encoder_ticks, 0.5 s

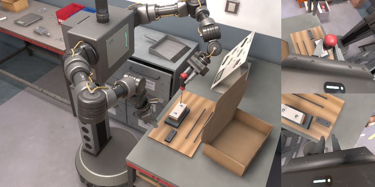R joints 104 47 -107 136 -64 -20 -36, 462 -224 148, 36 22 -90, 53 -85 1, 22. L joints 107 19 -109 84 -44 56 -132, 506 25 257, -45 -56 -70, -79 62 1, 32. Torso joints 776. Base. Camera 813 -1037 1114, -35 66 -66, 88 47 0
3228,2579,825,3599,1322,1822,1636,22,3269,2267,803,3008,1542,2682,545,32,776,0,0,2048

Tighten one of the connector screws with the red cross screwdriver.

3228,2579,825,3599,1322,1821,1636,22,3212,2388,928,3196,1572,2408,815,20,776,0,0,2048
